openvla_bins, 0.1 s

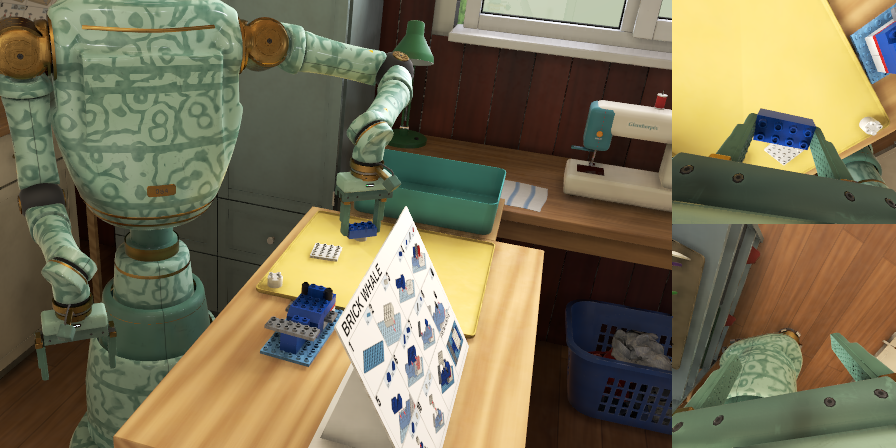R -488 270 1375, -7 90 43, -92 11 -38, 110. L 52 7 1532, -8 90 43, -93 10 -37, 63. Base. Camera 1579, 7 -90 -43

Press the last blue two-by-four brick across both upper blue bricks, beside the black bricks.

128 128 128 128 128 128 255 116 135 111 127 146 137 122 128 128 128
